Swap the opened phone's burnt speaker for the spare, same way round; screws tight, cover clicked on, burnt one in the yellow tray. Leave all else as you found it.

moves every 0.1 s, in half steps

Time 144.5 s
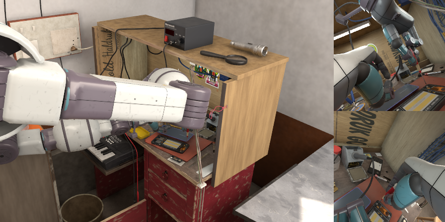C528 R528682551509600503597492479000t521544653i525570655m509556579e515601446 L510691569570566527445574461000t524455633i527428635m509446593e350678507

hold
L498502501
hold
hold
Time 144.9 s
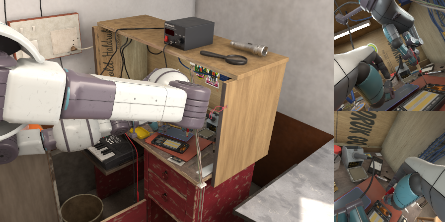C528 R527682552509600503597492479000t521544653i525570655m509556579e515601446 L510692569570566527445574461000t524455633i527428635m509446593e350678507

hold
R501502502
R501504502
R500506500
R500504500
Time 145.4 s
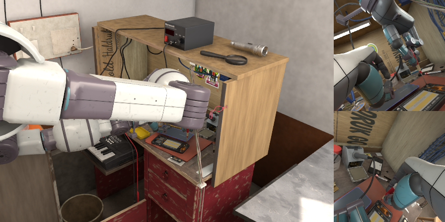C528 R528683552509600503597492479000t521544653i525570655m509556579e514601446 L509692569570566527445574461000t524455633i527428635m509446593e350678507

R500504500
R500504500
R500504500
hold
hold
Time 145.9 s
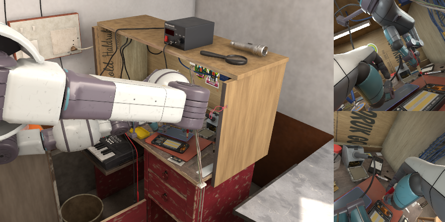C528 R528683552509600503597492479000t521544653i525570655m509556579e514601447 L509691569570566527446574461000t524455633i527428635m509446593e350678507

R500504500500476500500e517486479
R502504499500450500500
R505504497500424500500e550468430
R503504498499410503500 L502500499
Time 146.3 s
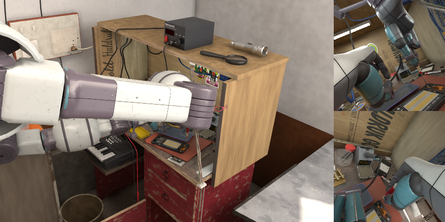C528 R528683552508600505599491509000t521544653i525570655m509556579e520597439 L509692569570566527446574461000t524455633i527428635m509446593e350678507

R504504499499402503500e549462411
R503504501502402503500
R503504501502400503500e536458427
R504506499501402504500
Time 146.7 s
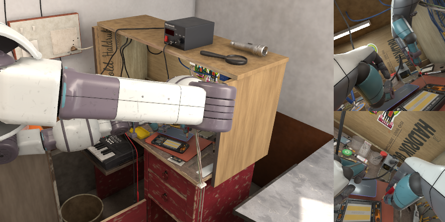C528 R528683553504600508577492563000t521544653i525570655m509556579e528589424 L509691569570566527446574461000t524455633i527428635m509446593e350678507

R506506501502416503500e519446474
R504506502502434503500
R503506501501444504500
R504504499502462503500
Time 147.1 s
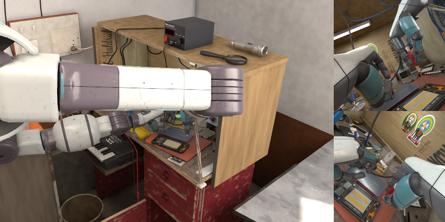C528 R528683553498600508528493596000t521544653i525570655m509556579e530578422 L509692569570566527446574461000t524455633i527428635m509446593e350678507

R506500501501482502500
R502498499
R500494500
R499494498500518500500
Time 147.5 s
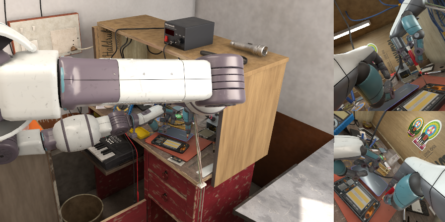C528 R529682553497600508521492597000t521544653i525570655m509556579e531574424 L510692569570566527445574461000t524455633i527428635m509446593e350678507

R497496499500538500500
R496500498500552500500e499558479
R499496498502558499500t503513496
R497496499501576497500e485550514
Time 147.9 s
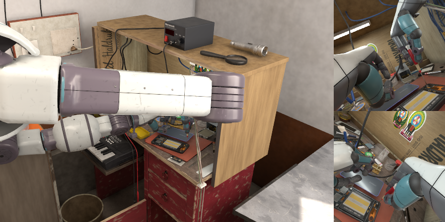C528 R528681552499600509551493586000t521544653i525570655m509556579e530584420 L510691569570566527445574461000t524455633i527428635m509446593e350678507

R494500499501596497500e476550544
R494498502501608497500
R494502502499612496500e453546593
R496502501498612497500
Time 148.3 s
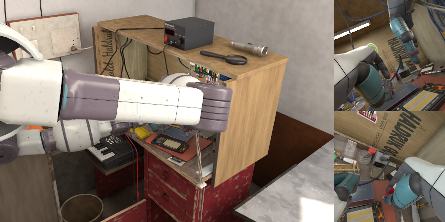C528 R528682552504600508594494532000t522544653i525570655m509556579e524594431 L509692569570566527445574461000t524455633i527428635m509446593e350678507

R494500502497610495500e433540610
R494506499495578496500
hold
R502498499498508497500
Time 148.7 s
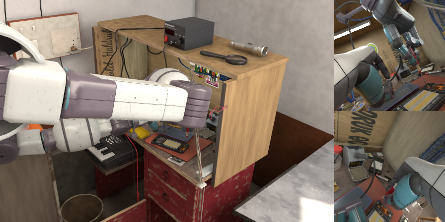C528 R527682552508600504598493479000t522544653i525570655m509556579e515600446 L509692570570566527446574461000t524455633i527428635m509446593e350678507

hold
hold
R499502498
R499502498
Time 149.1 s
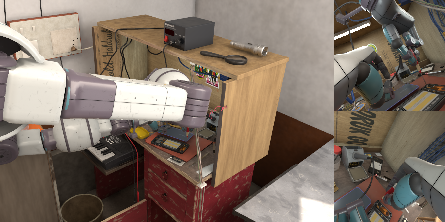C528 R528682552509600504597492479000t522544653i525570655m509556579e515600446 L510691569570566527445574461000t524455633i527428635m509446593e350678507

hold
R501502497
hold
R500504500
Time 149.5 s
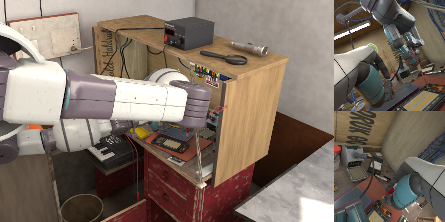C528 R528683551509600503597492479000t522544653i525570655m509556579e515600446 L510691569570566527445574461000t524455633i527428635m509446593e350678507

R498506501
R500506500
R500504500
hold
hold
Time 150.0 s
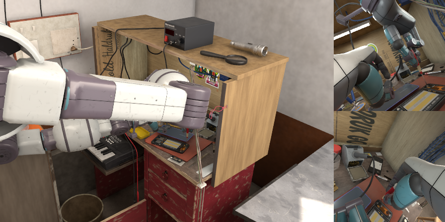C528 R527683551509600504597492479000t522544653i525570655m509556579e515601446 L509692569570566527445574461000t524455633i527428635m509446593e350678507

hold
hold
hold
L503498501
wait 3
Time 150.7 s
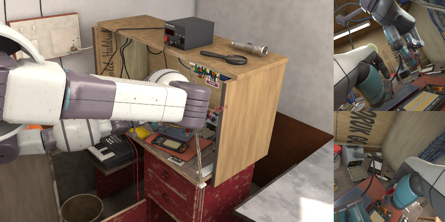C528 R527683551509600504597492479000t522544653i525570655m509556579e515601446 L510691569570566527446574461000t524455633i527428635m509446593e350678507

R502504499498476501500
R502504499498450501500e533476455
R503504498500426500500
R504504499501410502500e551464417
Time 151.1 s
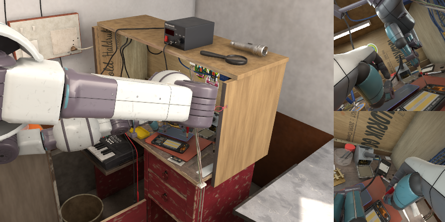C528 R528683552508600505599491509000t522544653i525570655m509556579e520597439 L510691569570566527446574461000t524455633i527428635m509446593e350678507

R506504498499402503500
R506504501501400504500e543460415
R504504502502400503500
R504504502502404503500e526452448
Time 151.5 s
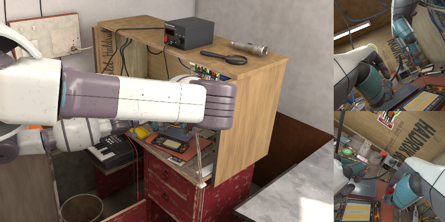C528 R528683552503600507571492570000t522544653i525570655m509556579e528589424 L510691569570566527446574461000t524455633i527428635m509446593e350678507

R503504501502418503500
R504504502501432504500
R504506502501442504500e503436519
R506502501502462503500
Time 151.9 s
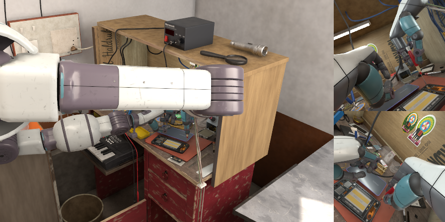C528 R528683553499600508528493596000t522544653i525570655m509556579e530577423 L510691569570566527446574461000t524455633i527428635m509446593e350678507

hold
R502498499 L500500500
R500496500
R497496499498516501500
